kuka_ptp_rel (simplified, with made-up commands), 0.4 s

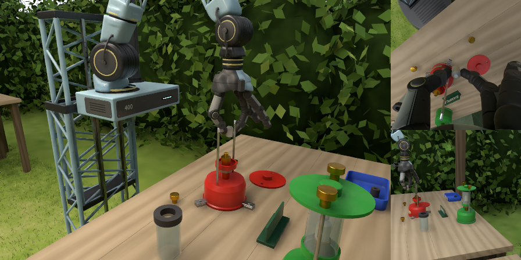R joints -19 17 -16 133 9 32 -58, 513 40 177, 0 0 -100, 59 81 0, 17, tips 0 -21 176, 30 117 164, 0 20 178, -30 116 164. Torso joints 569. Camera 876 -686 426, -53 79 -31, 83 56 0

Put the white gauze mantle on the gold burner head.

PTP_REL {A1 0.88, A2 -5.71, A3 -4.78, A4 -5.23, A5 -2.73, A6 10.60, A7 10.49}
GRIP(2.9)
